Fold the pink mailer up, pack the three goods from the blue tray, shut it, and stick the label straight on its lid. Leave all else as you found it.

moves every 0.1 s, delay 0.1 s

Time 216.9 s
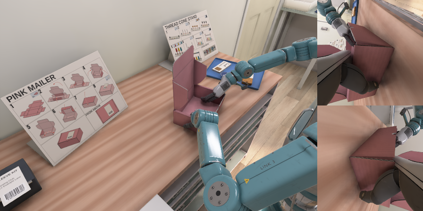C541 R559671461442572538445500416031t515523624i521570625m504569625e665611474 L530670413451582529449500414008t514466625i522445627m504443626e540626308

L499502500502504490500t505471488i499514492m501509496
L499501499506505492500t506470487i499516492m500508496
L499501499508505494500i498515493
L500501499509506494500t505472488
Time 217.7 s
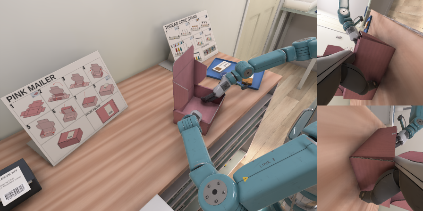C541 R559671461442572538445500416031t515523624i521570625m504569625e665611474 L530671412474585545441523423004t513464624i520446625m504445625e536620304

L499499500
hold
L500500500502501501500t507474489i503516493
L501500500500499506500t507476490i503515493
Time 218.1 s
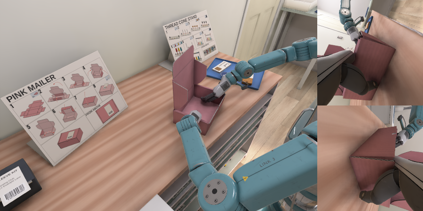C541 R559671461442572538445500416031t515523624i521570625m504569625e665612474 L530671412474586545441523423004t513464624i517446625m504445625e536620305

L503501501498496512500t506477491i501514494m500509495
L503501502498495512500t504478492i498514494
L502501502498495510500t504479492i498513494m500509495
L502503503498495511500t504480492
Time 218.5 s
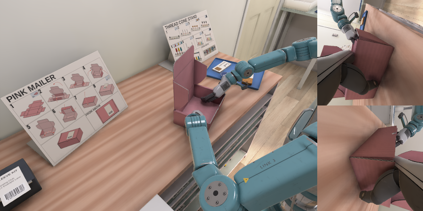C541 R559671461442572538445500416031t515523624i521570625m504569625e665611474 L530670412462583541443513419004t515464624i521445625m504445625e537621304

L501504503498495512500
L501505502499495512500t504480492i499512495m500508496
L501507501500495512500
L500509501501497509500
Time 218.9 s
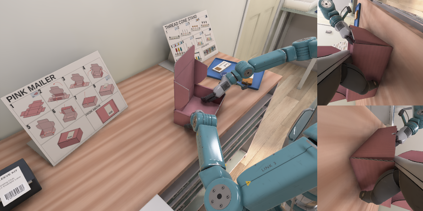C541 R559671461442572538445500416031t515523624i521570625m504569625e665611474 L531670412448578534448503415004t515465624i521446625m504446625e542628306

L500511501
L499512500501499505500t502479492i499512495m501506497
hold
hold
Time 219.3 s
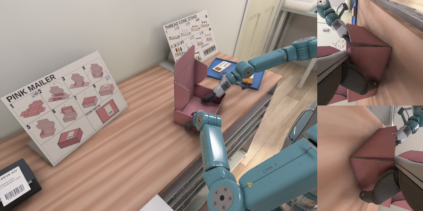C541 R559671461442572538446500416031t515523624i521570625m504569625e665611474 L531671413446577533450501414004t515465624i520447625m503446625e543628306

hold
L500510499503500507500t502489497i500506498m500503499
L501510498504499508500t501500500i501500500m499500500
L501511497504499509500t500501500i500499500m500499500
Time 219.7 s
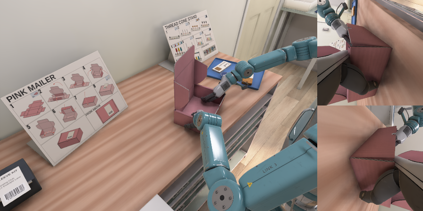C541 R559671461442572537446500416031t515523624i521570625m504569625e665611474 L531671413445577532450501414005t514465624i520446625m504446625e543629306

L501513497504500509500t500501500i500498500m500498500
L501514497t500502500i499498500
L501516497t500502500i500497500m500497500
Lt500508499i500491500m500490499
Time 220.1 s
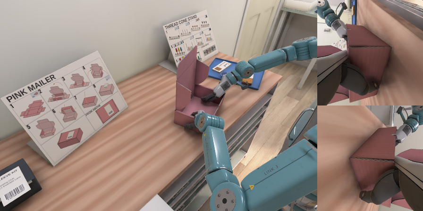C541 R559671461442572538446500416031t515523624i521570625m504569625e665611474 L531670413442574534450501413010t515469625i520444625m503443626e545630305

Lt500510499i501488500m500488499
Lt500507500i501490500m501490500
Lt500502501
hold
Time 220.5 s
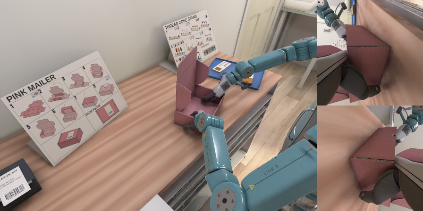C541 R559671461442572537445500416031t515523624i521570625m504569625e665611474 L531671413443574534450501413030t514477624i520433625m504432625e545630305

Lt501499500i500499500
R502508502t500498500i500503500m500503500
R503503502500499500500t500492500i500508500m500509500 L502510496501500505500
R503495503499497497500t500487500i500513500m500514500 L502505496500500503500
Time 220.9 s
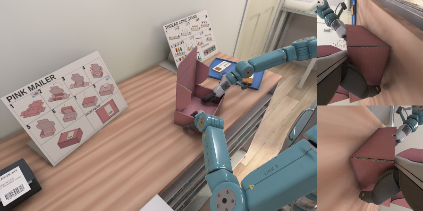C541 R560671461443573537446500416037t515521624i521573625m504573625e665610475 L531671412443575533450501413031t515476624i521431625m504431625e545630305

R504484503497496495500t501485500i500515500m500515500 L502497497499499501500
R505473502494496492500 L503488497499499499500
R507468499492496487500t500494500i500505500 L503479498499499497500
R509467498490498485500 L503477498497500494500
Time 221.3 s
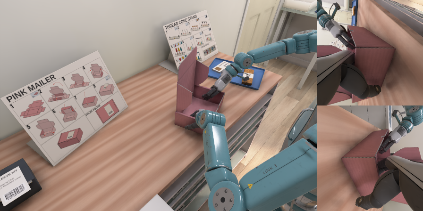C541 R562661461452583528451500413065t515507624i521588625m504587625e664602479 L533666411446579530452500412031t515476624i521431625m504431625e543628305

R512470499490501484500 L504479497496500492500
R516474503490504485500 L504480497495500492500
R521481509490509488500 L505482497495500491500
R525489516492514492500e520487506 L504484496495500491500
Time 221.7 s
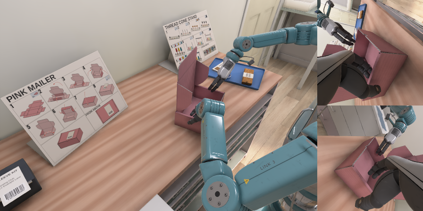C541 R570650462472594517445499416067t515506624i521588626m504588625e664594481 L535658410456587524452500412031t515476624i521431625m504431625e538623307

R526496521494517495500e527489505 L503485495495499491500
R527500522495518497500 L502485495495498491500
R527501523495518498500 L501485494496497491500
R527502524495519499500 L500487492496496491500
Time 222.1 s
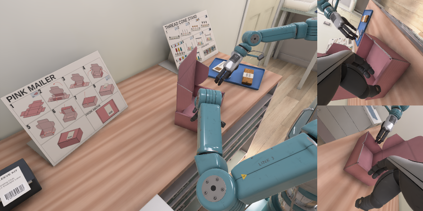C541 R582649472481597515425496434067t515506624i521588626m504588625e677591483 L536651407468593517454501411031t515476624i521431625m504431625e535620309

R527502524496519499500 L499489491497494492500
R527502523496519498500 L497490491497493493500
R527501523496518498500 L496491490497493493500
R527502524496518498500 L495491490498492493500
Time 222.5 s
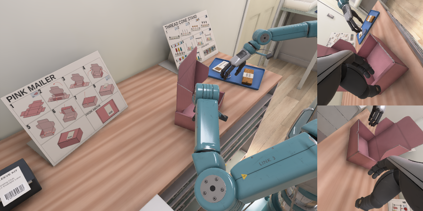C541 R593650482487598514410494458067t515506624i521588626m504588625e690589482 L536647403478597510463501407031t515476624i521431625m504431625e533617307

R527502524496519499500 L495493490498491494500
R527501524496519499500 L494494489498491495500
R527501524496518499500 L494494489499492495500
R527502524496518498500 L494494489499492495500
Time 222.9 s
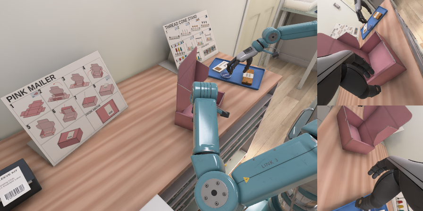C541 R605650492492599510401494485067t515506624i521588626m504588625e700586479 L534643398485599506475502403031t515476624i521431625m504431625e533615303

R527502523496519498500 L494494489498491495500
R527501524496519498500 L494494489498491495500
R527501524496519498500 L494494489499491494500
R527502524496518499500 L494494489499491494500
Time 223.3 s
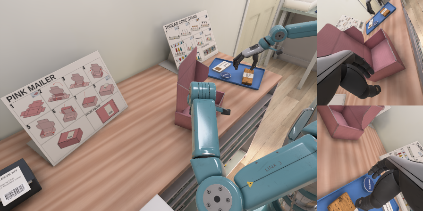C541 R616651501497600506401496510067t515506624i521588626m504588625e706584477 L532641393491600503487501401031t515476624i521431625m504431625e533614301

R525503522496517499500 L494494490499492495500
R523505520496516498500 L495495491499493496500
R517511515498511499500 L495496492498494497500
R510516509499507499500 L496497494499495497500
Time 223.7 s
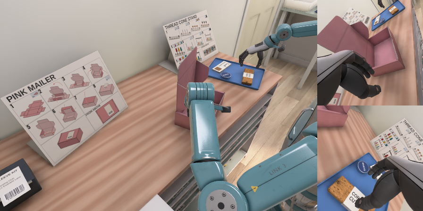C541 R626652510500600501406499534067t515506624i521588626m504588625e711582475 L530639389498600501498501400031t515476624i521431625m504431625e533611297

R504512503 L498498497
R501504501
hold
hold
R502512501500501500500 Lt500506500i500494500m500494500
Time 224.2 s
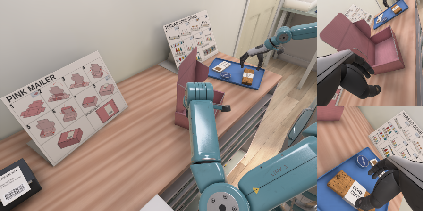C541 R628656512500600500407500537067t515506624i521588626m504588625e711583475 L529638388500600500502500400031t515476624i521431625m504431625e532610295

R504524502e494503503 Lt500512500i500488500m500488500
R503529502 Lt500516500i500484500m500484500
R501527502 Lt500516500i500485500m500484500
R501523500 Lm500490500
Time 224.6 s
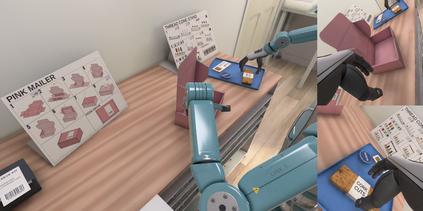C541 R629666513500600500408500538067t515506624i521588626m504588625e708586476 L529638388500600500502500400058t515489624i521417625m504417625e532610295

R501515500
R500507500
hold
R500500500
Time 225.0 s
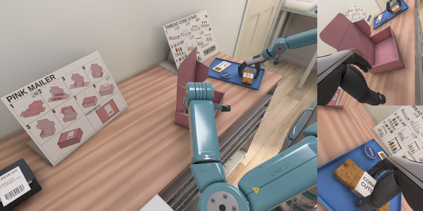C541 R629671513500600500408500538067t515506624i521588626m504588625e707587476 L529638388500600500502500400073t515497624i521410625m504410625e532610295

hold
Rt500503500i500498500m500497500
Rt500509500i500492500m500492500
Rt500512500i500488500m500488500
Rt500511500i500488500m500488500
Rt500499500i500501500m500501500
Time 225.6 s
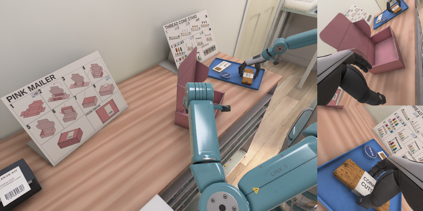C541 R629671512500600500408500538053t515513625i521581626m504581625e707587476 L529638388500600500502500400073t515497624i521410625m504410625e532610295

Rt500505499i500500499m500502499
Rt501512499i500497499m500500499
Rt501513498i499494499m500497499
Rt501513498i499490499m500493499
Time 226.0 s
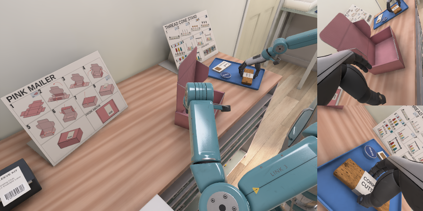C541 R629671513500600500408500538051t515514624i521580625m504581625e707587476 L529638388500600500502500400073t515497624i521410625m504410625e532610295

hold
hold
Ri500491499
hold
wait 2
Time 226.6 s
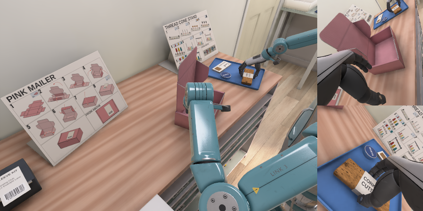C541 R629671513500600500408500538050t515514624i521579625m504579625e707587476 L529638388500600500502500400073t515497624i521410625m504410625e532610295

R500497500
R500493500
R500488500
R500483500
R500475500
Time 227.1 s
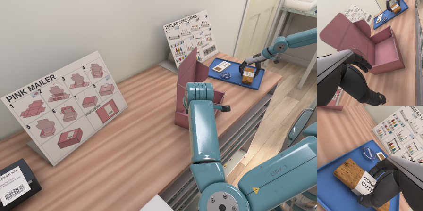C541 R629668513500600500408500538050t515514624i521579625m504579625e709585476 L529638388500600500502500400073t515497624i521410625m504410625e532610295

R500472500
R500481500
Rt500513498
hold
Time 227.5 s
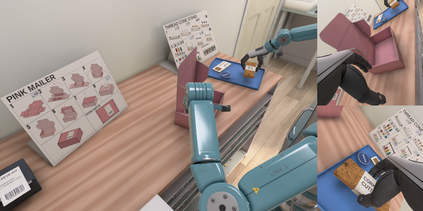C541 R629659512500600500408500538050t515514624i521579625m504579625e711583475 L529638388500600500502500400073t515497624i521410625m504410625e532610295

hold
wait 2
L500500499
hold
hold
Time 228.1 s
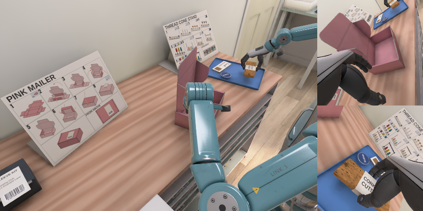C541 R629659513500600500408500538050t515514624i521579625m504579625e711583475 L529638388500600500502500400073t515497624i521410625m504410625e533610295

hold
R499487499
R497474497
R488473485
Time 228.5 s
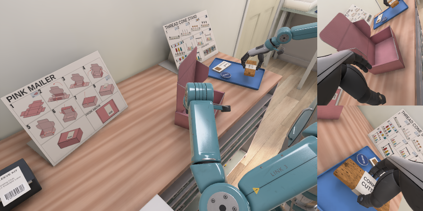C541 R628654512500600500408500538050t515514624i521579625m504579625e712582474 L529638388500600500502500400073t515497624i521410625m504410625e533610295

R477480472500501500500
R469489463
R467496461500502500500
R467499460
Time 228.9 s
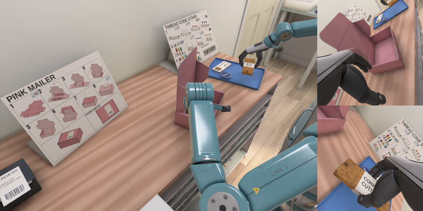C541 R617648498500600500408500540050t515514624i521579625m504579625e709583476 L529638388500600500502500400073t515497624i521410625m504410625e533610295

R467499460e476507510
R467499459499501501500e471508510
R466499459e467510510
R467500460500501500500
